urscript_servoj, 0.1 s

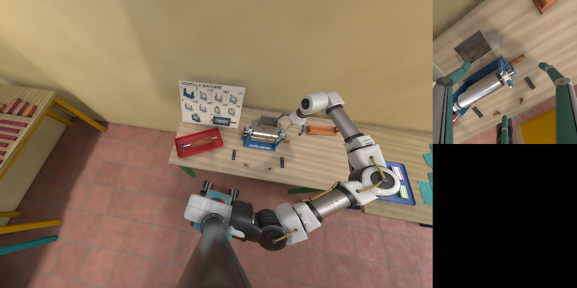R joints 119 51 -116 84 -74 87 -6, 581 -282 205, 0 0 -100, -82 -57 0, 175, tips 0 -95 200, 82 48 200, -83 48 200. Torso joints 319. Base. Camera 83 7 1018, 34 11 -93, 28 -96 -1
servoj([2.0815, 0.8832, -2.0209, 1.4637, -1.2859, 1.5135, -0.0964])
rq_move(0)
set_thumb([0.000, -0.095, 0.200])
set_index([0.082, 0.048, 0.200])
set_middle([-0.083, 0.048, 0.200])
set_torso([0.319])
set_base([0.000, 0.000, 0.0000])

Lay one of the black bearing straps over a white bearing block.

set_thumb([0.000, -0.097, 0.199])
set_index([0.083, 0.048, 0.200])
set_middle([-0.084, 0.048, 0.200])
set_base([0.000, 0.000, 0.0003])
